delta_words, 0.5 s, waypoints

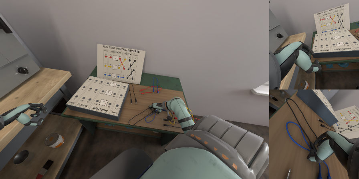R 200 601 323, 0 100 0, -83 0 56, 12, tips 14 22 90, 14 57 92, 6 37 62. L -337 387 163, 45 88 14, 29 0 -96, 12, tips 14 -22 90, 14 -57 92, 6 -37 62. Base. Head -36 41. Camera 611, 7 75 66, 100 -9 0

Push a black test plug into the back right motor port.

R down 4 tipaway 0 close 1t500500501i500500500m500501500 L right 0 tipaway 0 close 1t500499500i500500500m500499500 E500500
